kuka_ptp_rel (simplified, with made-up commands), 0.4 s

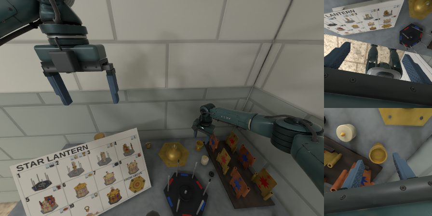R joints 79 33 -98 59 -91 74 -109, 581 -273 99, 0 -1 -100, 70 72 -1, 61. L joints 115 38 -75 99 -63 115 -109, 386 156 487, 0 0 -100, 0 -100 0, 110. Torso joints 488. Base. Camera 118 -6 618, 85 -6 -53, -7 -100 0

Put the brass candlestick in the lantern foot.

R: PTP_REL {A1 -3.46, A2 -2.48, A3 -0.13, A4 -5.27, A5 -0.31, A6 -3.13, A7 -2.46}
L: PTP_REL {A1 0.02, A2 0.03, A3 0.02, A4 0.08, A5 0.03, A6 -0.01, A7 0.05}
